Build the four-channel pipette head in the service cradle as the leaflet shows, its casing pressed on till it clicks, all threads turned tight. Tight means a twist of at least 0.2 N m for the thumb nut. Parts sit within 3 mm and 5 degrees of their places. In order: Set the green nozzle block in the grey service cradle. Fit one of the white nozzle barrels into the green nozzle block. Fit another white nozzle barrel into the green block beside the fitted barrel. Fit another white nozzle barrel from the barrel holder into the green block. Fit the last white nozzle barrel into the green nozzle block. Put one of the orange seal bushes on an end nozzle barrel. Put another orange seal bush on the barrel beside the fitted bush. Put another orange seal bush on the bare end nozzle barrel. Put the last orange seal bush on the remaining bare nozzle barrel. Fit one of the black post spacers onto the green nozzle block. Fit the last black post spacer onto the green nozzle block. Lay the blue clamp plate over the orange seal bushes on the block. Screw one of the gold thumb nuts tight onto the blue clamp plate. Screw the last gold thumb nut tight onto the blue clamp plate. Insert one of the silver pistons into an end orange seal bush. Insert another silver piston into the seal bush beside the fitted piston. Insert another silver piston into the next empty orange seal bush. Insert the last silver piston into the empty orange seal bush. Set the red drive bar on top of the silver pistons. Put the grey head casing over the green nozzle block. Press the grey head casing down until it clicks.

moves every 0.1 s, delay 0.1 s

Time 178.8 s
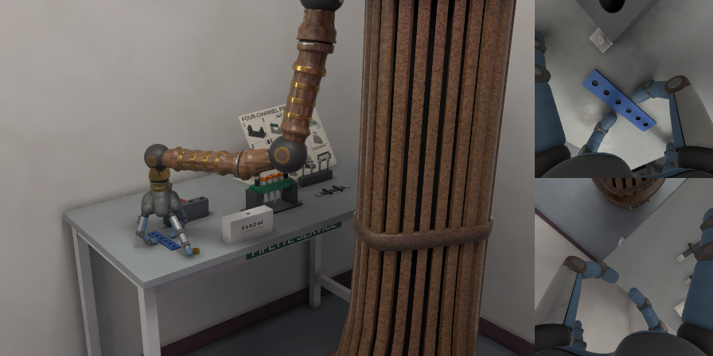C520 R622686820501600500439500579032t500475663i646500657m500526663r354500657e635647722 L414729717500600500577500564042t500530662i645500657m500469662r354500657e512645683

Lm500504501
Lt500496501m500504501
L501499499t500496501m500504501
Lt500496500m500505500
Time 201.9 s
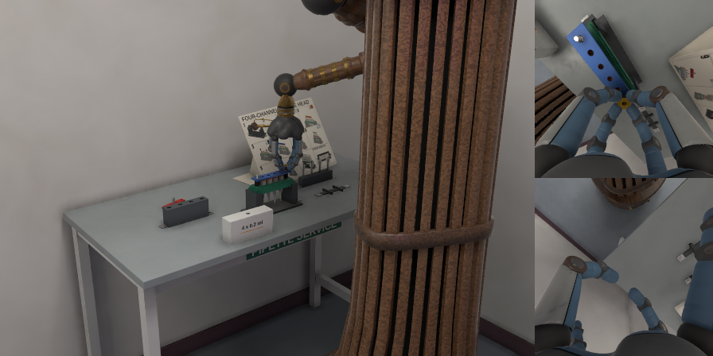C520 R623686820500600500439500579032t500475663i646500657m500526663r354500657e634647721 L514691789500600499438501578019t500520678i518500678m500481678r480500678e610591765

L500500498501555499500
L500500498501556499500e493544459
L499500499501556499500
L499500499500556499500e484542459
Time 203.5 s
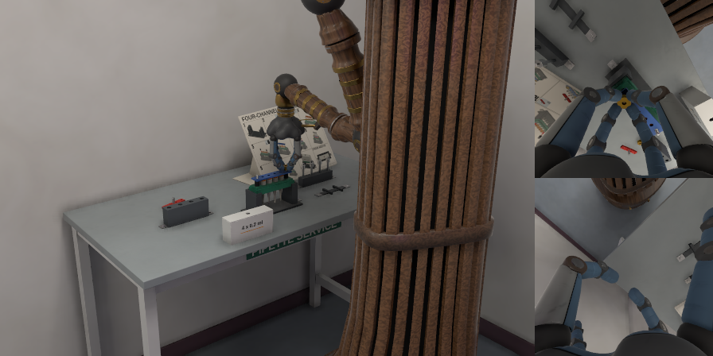C520 R623686820501600500439500579032t500475663i646500657m500526663r354500657e635647722 L514691789500600500550500413019t500520679i519501679m501482678r481500678e572643706

L499500498500548500500e499500501
L499500498500548500500e498501501
L499501498500548500500e498501501
L498500498500548500500e499500501
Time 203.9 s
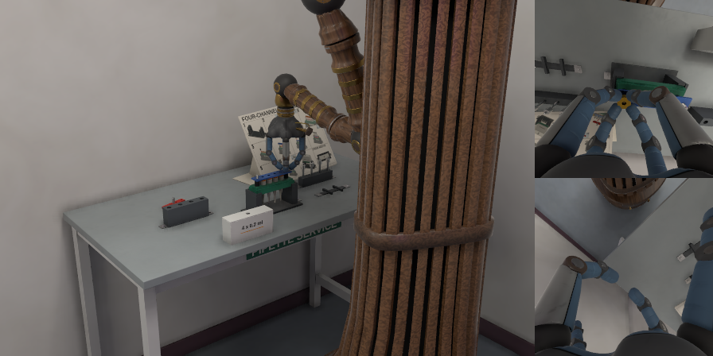C520 R623686820500600500439500579032t500475663i646500657m500526663r354500657e635647722 L514691789500600500480500402019t500520679i519501679m501481678r481500678e572643706

L498500498500548500500e499500501
L499501498500548500500e499500501
L499500498500548500500i484501491m500514492r513501493e499501500
L499500498500548500500e499500500
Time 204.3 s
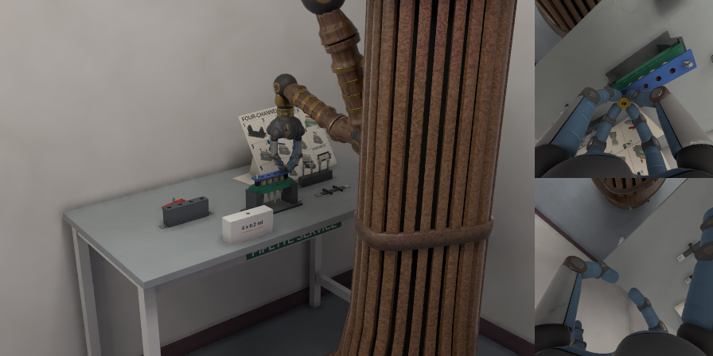C520 R623686820501600500439500579032t500475663i646500657m500526663r354500657e635647722 L514691789500600500420500440019t500519678i519500679m500481679r481500678e572643707

L499500498500548500500e499500500
L498500498500548500500e499500501
L499500498500544500500e499501501
L499500498500526500500
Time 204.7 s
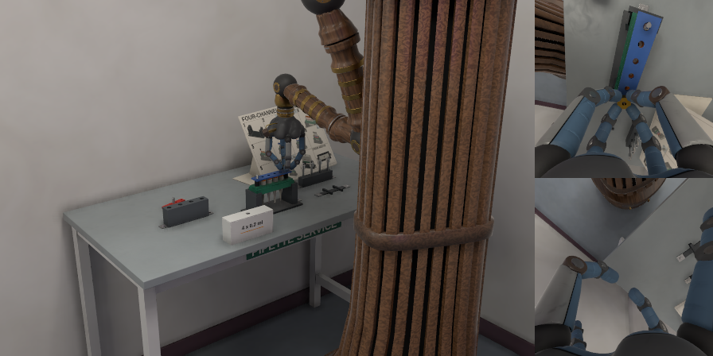C520 R623686820501600500439500579032t500475663i646500657m500526663r354500657e635647722 L514691789501600499400501507019t500519678i519500679m500481679r480500679e572643707

hold
hold
Lt500491495i486501493m500514493
L499500498500498500500t500496498i493500497m500507497r506500497e506497504
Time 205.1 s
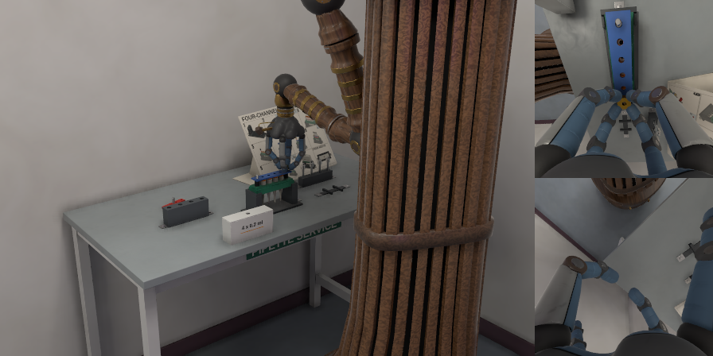C520 R623686820501600500439500579032t500475663i646500657m500526663r354500657e635647722 L514691789500600499402501521019t500519678i518500678m500481679r480500679e572643706

L499500498500495500500t500501500i501500500m501500500r500500501e513495509
L499500499500486500500m500499500r499500500e525489518
L500500499500475501500t500502500i502500500m500499500r499501500e537481528
L500500499500461501500t500502500i502500500m500499499r499501499
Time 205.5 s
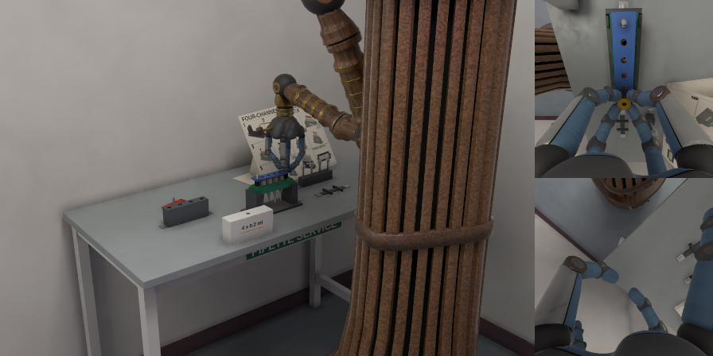C520 R623686820501600500439500579032t500475663i646500657m500526663r354500657e635647722 L513691789501600499400501506022t500520679i520500679m501479679r478499680e582638714

L500499499500451501500t500504500i504500500m499498499r498501499
L500499500500446501500m499497499r497501499e537470538
L500499500500446501500r498500499
L501500499499446501500i502500500r499500500
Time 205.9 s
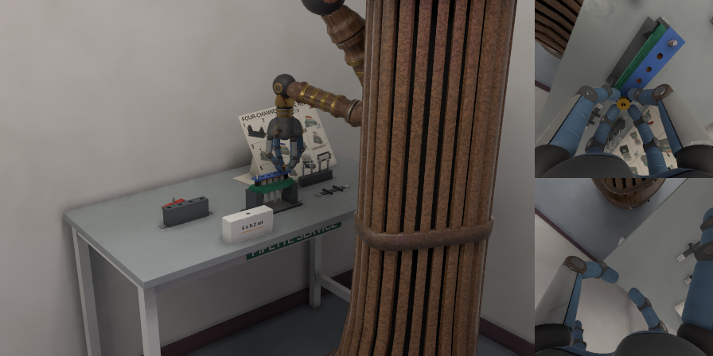C520 R623686820501600500439500579032t500475663i646500657m500526663r354500657e635647722 L513691789501600500422501437029t500524679i523500679m500476679r475500678e598625730

L501500499499447501500
L500499499500451501500e517471531
L500499499500456501500t500501500i501500500
L500499499500456501500
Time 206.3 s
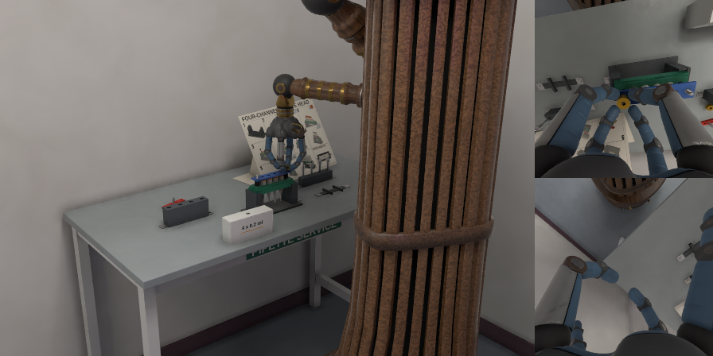C520 R623686821500600500439500579032t500475663i646500657m500526663r354500657e634647721 L513691789500600500488500401030t500525679i525500679m500475678r475500679e607612744

L500499499500451500500
L500500499499447500500
L500500500499446501500
L500499499499446501500
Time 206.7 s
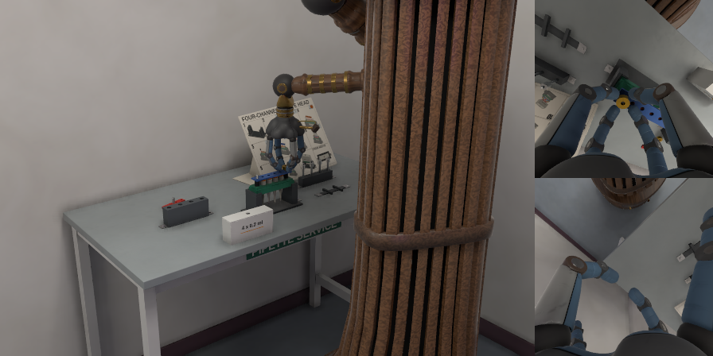C520 R623686820500600500439500579032t500475663i646500657m500526663r354500657e634647721 L514691789501600500559499419031t500526679i525500679m500475678r475500679e610595761

L500499499500446501500
L500499499500446500500
L500499499500446500500
L499499499499446501500
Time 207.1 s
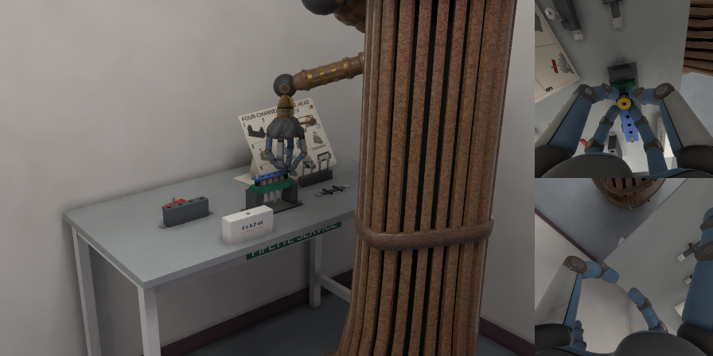C520 R623686820500600500439500579032t500475663i646500657m500526663r354500657e634647721 L514691789501600500599499488031t500526679i525500679m500475678r475500679e607578777

L499500499499446501500e482458534
L500499499500446500500
L500499499500445500500
L500499499499445500500
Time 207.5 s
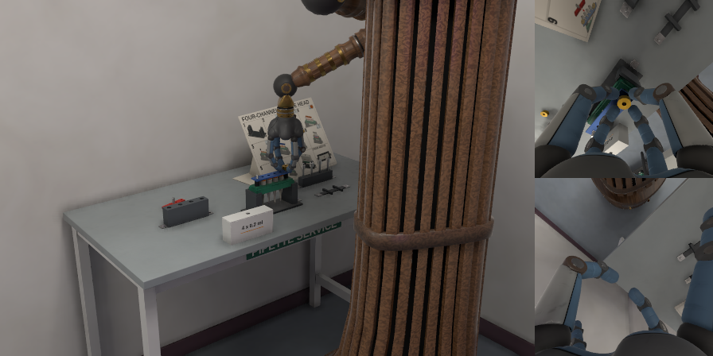C520 R623686821500600500439500579032t500475663i646500657m500526663r354500657e634647721 L513691789500600500576500565031t500526679i525500679m500475678r475500679e598560791

L500499499499446500500
L500499499500446501500e466464524
L500499499500446501500
L500499499499448500500
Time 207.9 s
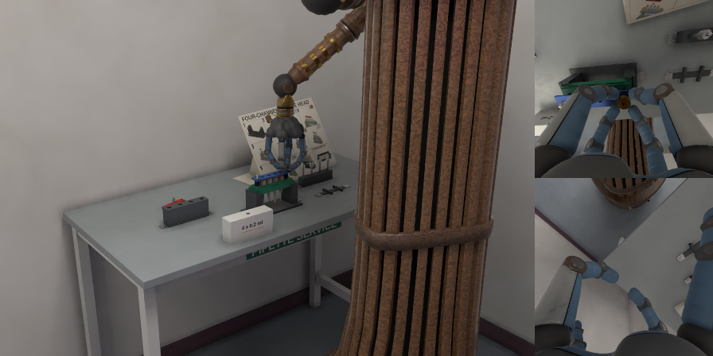C520 R623686821500600500439500579032t500475663i646500657m500526663r354500657e634647721 L514691790500600500503500600031t500526679i525500679m500475678r475500679e584545801

L500500499499450500500e475481512
L499500499500452500500e492494504
L501500498500453500500e497500501
L501499499500454500500e500501500
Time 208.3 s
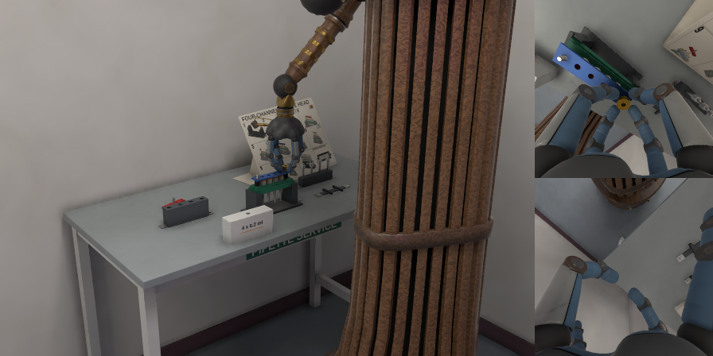C520 R623686820501600500439500579032t500475663i646500657m500526663r354500657e634647721 L513691789500600500434500575031t500526679i525500679m500475678r475500679e577540805

L501500499500469500500e500501500
L500500499500488500500
hold
hold
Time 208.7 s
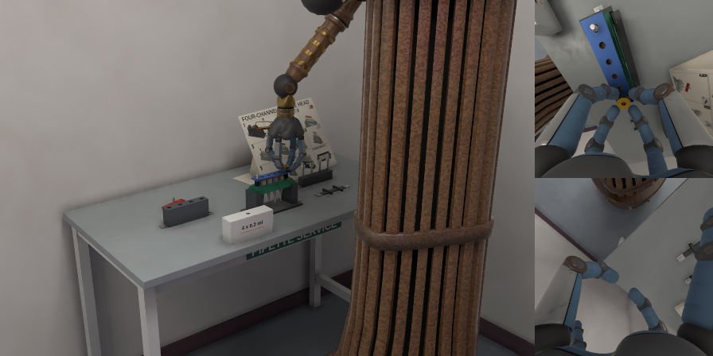C520 R623686820501600500439500579032t500475663i646500657m500526663r354500657e634647721 L514691790500600500411500546031t500526679i525500679m500475678r475500679e577540805

L500500499500501500500t500499500i499500500m500501500r501500500e504505498
L500499499500502500500t500496500i495500500m500504500r504500500e509507496
L500499498500503500500e507506497
L499500498500505500500t500496500i495500500m500504500r505500500
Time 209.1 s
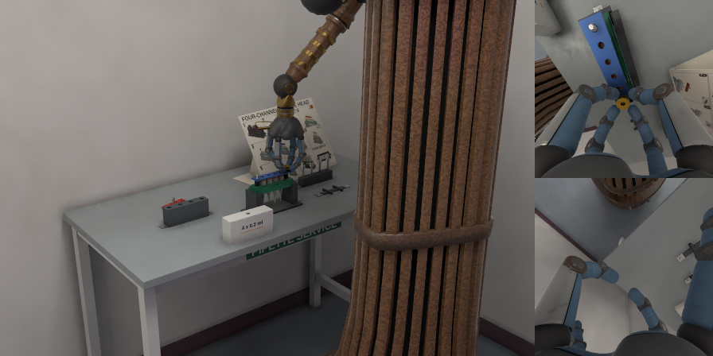C520 R623686820501600500439500579032t500475663i646500657m500526663r354500657e634647721 L514691790500600499412501547027t500523679i523500679m500477679r477500679e580542803

L500500499500514500500t500496500i500500499m500505500r505500500
L500500499500525500500t500498500i501500500m501500500r499500500
L500500499500538500500t500497498i493501497m501506497r505499497
L499500498501549500500t500494496i487500494m501512493r510499494
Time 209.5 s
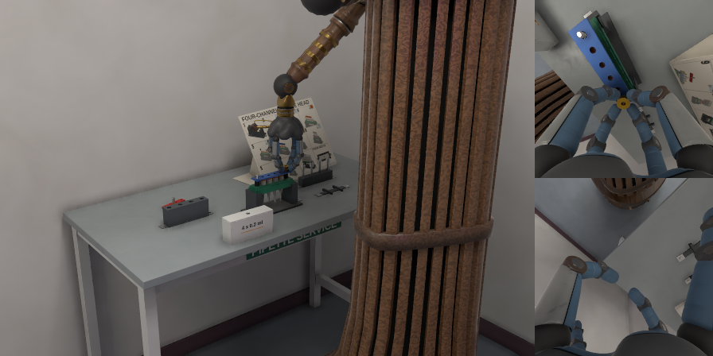C520 R623686820501600500439500579032t500475663i646500657m500526663r354500657e634647721 L514691790500600499429501570023t500520679i523500679m500478680r479500679e588548799

L500500499501554500500t500492495i484500492m500515491r515500492
L500499499501554500500i486500493r513499493
L499499499501554499500m501513493
L499499499500554499500
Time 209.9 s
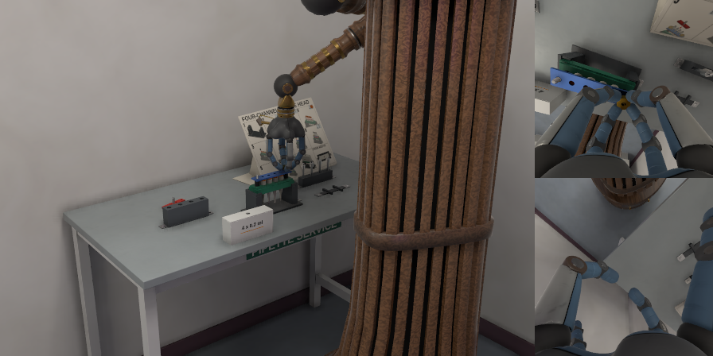C520 R623686820501600500439500579032t500475663i646500657m500526663r354500657e634647721 L514691790500600499501501600019t500519678i519500678m499480678r481501678e601565787

L499499499500554500500
L499499499501554500500
L499499498501554499500
L499499498501555499500
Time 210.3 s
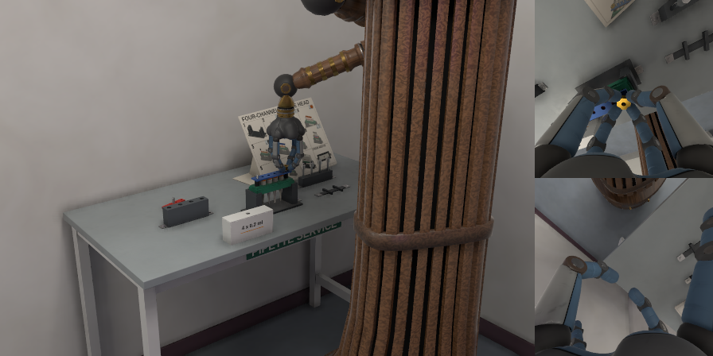C520 R623686820501600500439500579032t500475663i646500657m500526663r354500657e634647721 L514691790500600499574501567019t500519678i519500678m499480678r481501678e608582773

L499499499501555499500
L499499499501554500500
L499499499500554500500
L499499499500554499500
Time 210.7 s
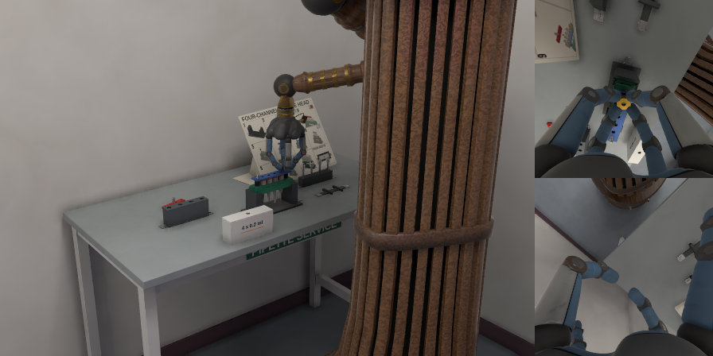C520 R623686820501600500439500579032t500475663i646500657m500526663r354500657e635647721 L514691790500600499600500491019t500519678i519500678m499480678r481501678e610600756

L499499499500554499500e488542460
L499499499501554499500
L499499498501554499500
L499499499501554499500
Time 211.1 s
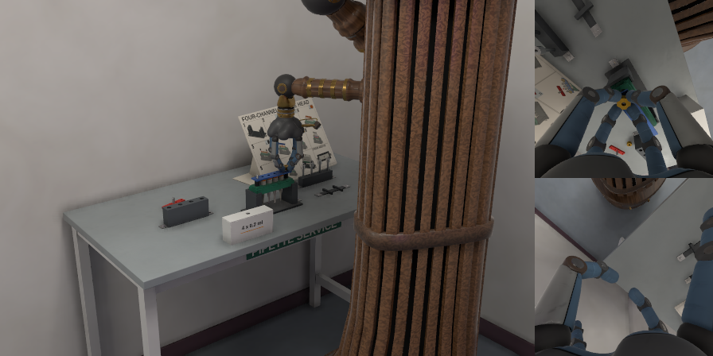C520 R623686820501600500439500579032t500475663i646500657m500526663r354500657e635647721 L514691790500600499561500421019t500519678i519500678m499481678r481501678e604617738

L499499499500554499500
L499499499500554499500
L499499499500554499500i486501492r512497493
L499499498501554499500
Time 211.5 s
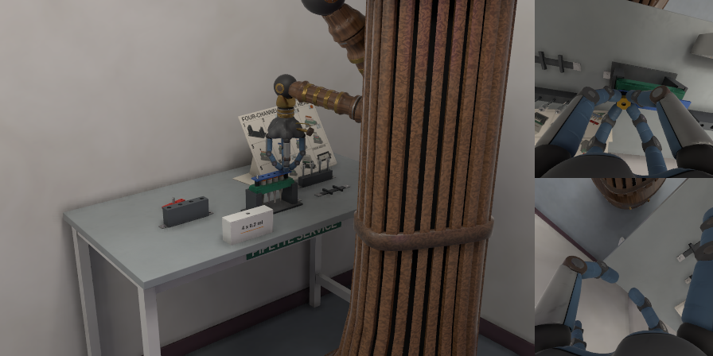C520 R623686820501600500439500579032t500475663i646500657m500526663r354500657e635647722 L514691790500600499483499401019t500519678i519500678m499481678r481501678e591632721

L499499498501554499500
L499499499500554499500e460523470
L499499499500551499500
L500499499500548499500
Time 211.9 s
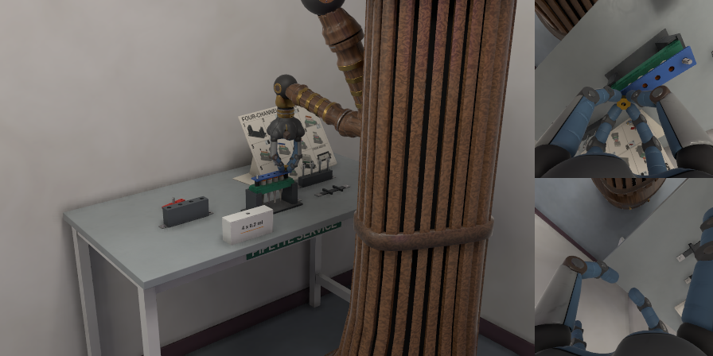C520 R623686820501600500439500579032t500475663i646500657m500526663r354500657e635647722 L514692790500600499416499445019t500519678i519500678m499480678r481500677e575641709

L500499499501547499500e486506493
L500499499501547499500e498501500
L500498498500538500500e500500502
L500498499500519500500
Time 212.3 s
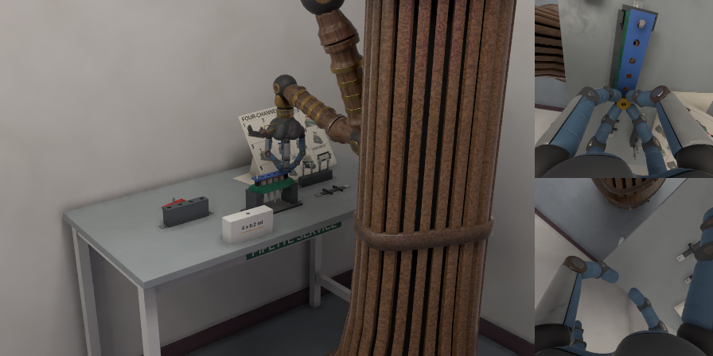C520 R623686820501600500439500579032t500475663i646500657m500526663r354500657e635647722 L514692790501600499401501512019t500519678i519500678m499480678r481500677e572643706

L500499499500505500500
hold
hold
hold
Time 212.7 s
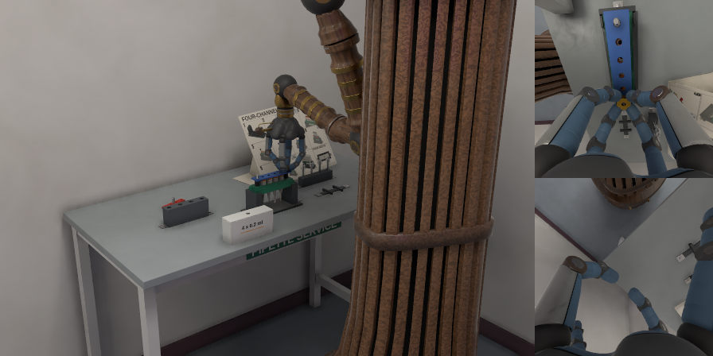C520 R623686820501600500439500579032t500475663i646500657m500526663r354500657e635647722 L514692790500600499402500522019t500519678i519500678m499480678r481500677e572643706

hold
L500498498r512499494
hold
L500498499
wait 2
L500497499501498500500t499494497i489500494m501510495r509499495e505498504
L500496499500495500500t500498499i496500498m500504498r504500498e512495509
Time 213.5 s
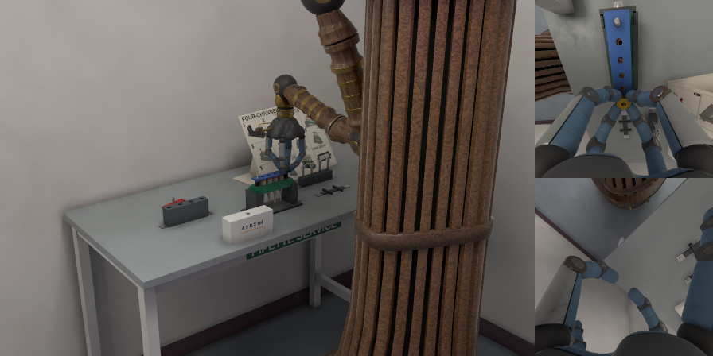C520 R623686820501600500439500579032t500475663i646500657m500526663r354500657e635647722 L514691790500600500402500520019t500519678i519500678m500480678r481500678e573643707

L501496499500486500500t500501500i501500500m500499500r499500500e524489518
L501497499500475500500t500501500i501500500r499500500e537481528
L501497499500462501500t500502500i501500500m500498500r498500500
L501498499500451501500t500502499i502500499m500498499r498500499
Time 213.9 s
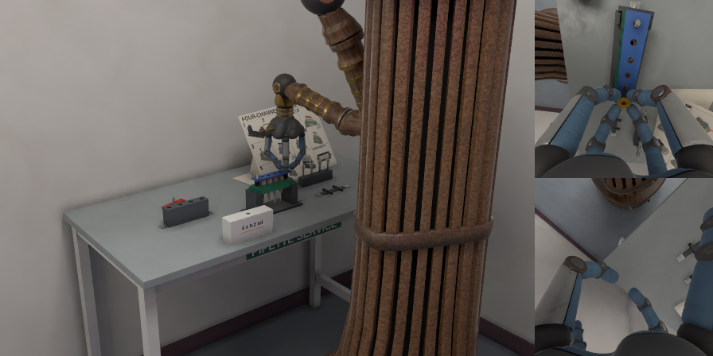C520 R623686820501600500439500579032t500475663i646500657m500526663r354500657e635647721 L514690789501600499401501484024t500522678i521501679m500478678r478500678e586635717

L501499499500446501500e537470538
L500500499499445501500
L500500500499446501500t500501501i502499501m500499501r499500501
L500499499500447501500t500502501i502499501m500498501r498500501
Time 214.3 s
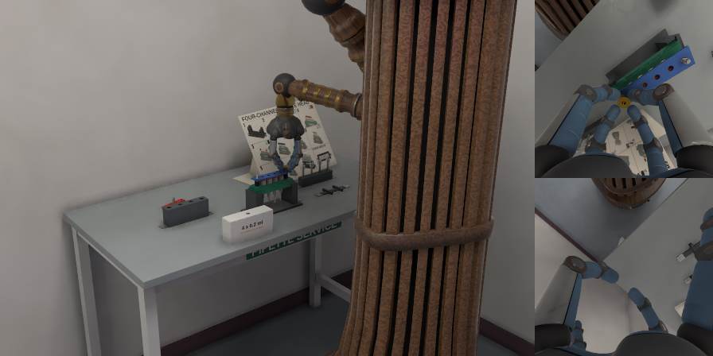C520 R623686820501600500439500579032t500475663i646500657m500526663r354500657e635647721 L514690790501600499445500417027t500523677i523500678m500477678r477500678e601622734

L500499499500451501500t500502501i502500501
L501499499499456501500e513474526
L501500498499456501500
L500500498500451501500i501500500
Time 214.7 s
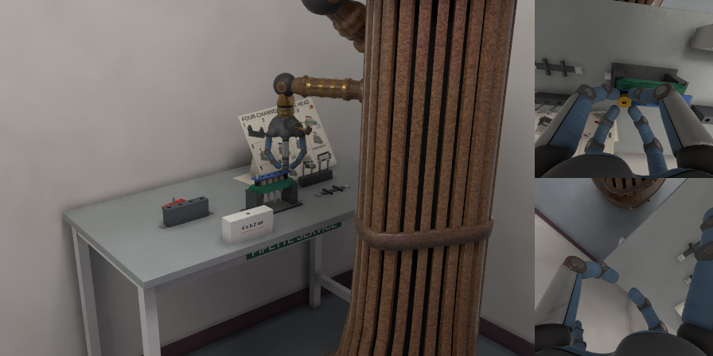C520 R623686820500600500439500579032t500475663i646500657m500526663r354500657e634647721 L514690789500600499513499401030t500525678i524500678m500475678r475500678e608609747

L500499499500447500500
L499499499500446500500
L499500500499446501500
L500500499499446501500
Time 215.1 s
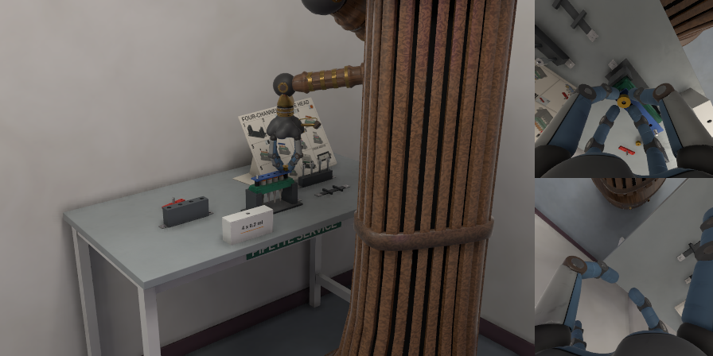C520 R623686821500600500439500579032t500475663i646500657m500526663r354500657e634647721 L514691790500600500581499441030t500525678i525500678m500475678r475500678e610591764

L500499499500446501500e493457538
L500498499500446501500
L500499499500446500500
L500499499500446500500
